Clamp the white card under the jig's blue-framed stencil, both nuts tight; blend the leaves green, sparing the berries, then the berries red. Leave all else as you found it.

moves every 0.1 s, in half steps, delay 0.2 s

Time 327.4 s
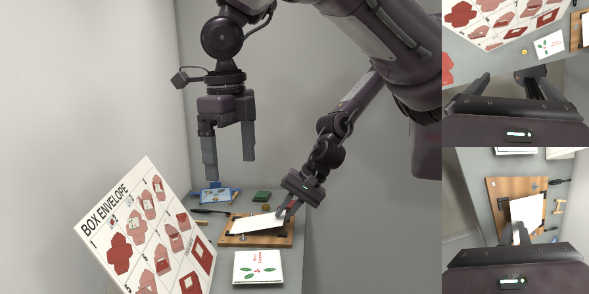C514 R533619532443581512420442518014e621522570 L502552436500600500554500584110e522477364

R502506500
R504504499
hold
R502500500500500498500
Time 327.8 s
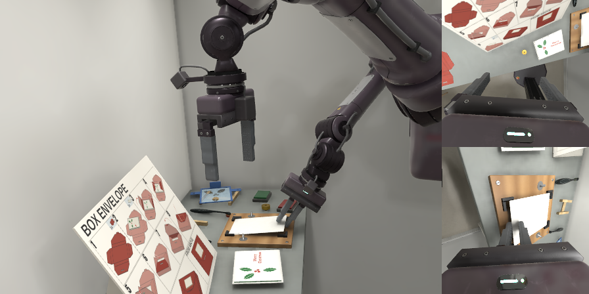C514 R533621532445582512420443518014e620523570 L502552436500600500554500584110e522477364

hold
hold
hold
hold
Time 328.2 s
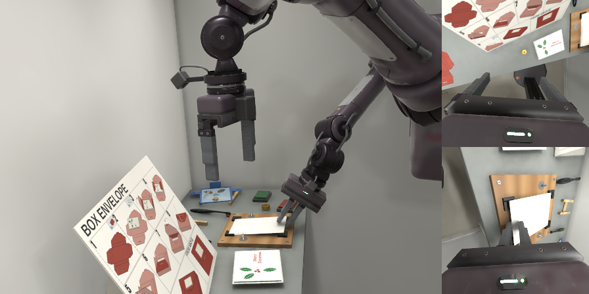C514 R533621533445583512419444518014e620523570 L502552436500600500554500584110e522477364

hold
R500500498
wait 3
R504498497
R508496497
R512486498
R512476498
R510478498
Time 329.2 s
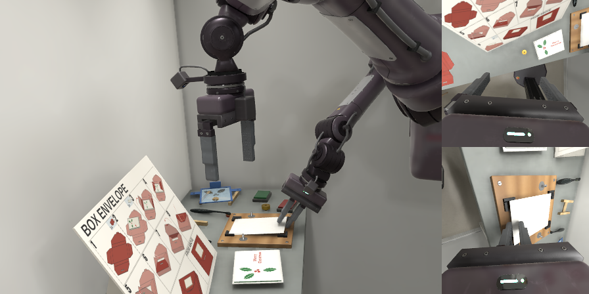C514 R534621532445583512419444518014e621522570 L502552436500600500554500584110e522477364

R504482499
R502488500
R502492500
hold
